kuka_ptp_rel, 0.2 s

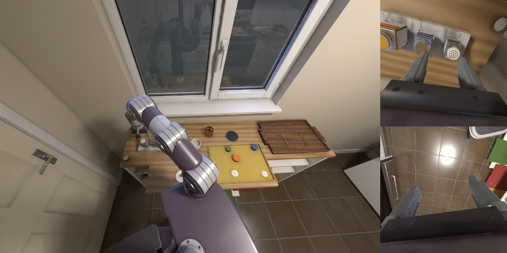R joints 60 21 33 100 0 27 -60, 237 -498 1083, 0 0 -100, 0 100 0, 94. L joints 112 63 3 74 0 40 -41, -132 657 1016, 0 1 -100, -95 32 0, 59. Torso joints 895. Base. Head 67 52. Camera -32 70 1764, 25 57 -78, 92 -40 0

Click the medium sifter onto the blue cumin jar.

R: PTP_REL {A1 0.02, A2 -0.06, A3 0.01, A4 0.06, A5 0.01, A6 -0.03, A7 -0.03}
L: PTP_REL {A1 -3.34, A2 -7.98, A3 4.60, A4 11.53, A5 0.10, A6 -8.16, A7 3.22}
L: GRIP(63.6)
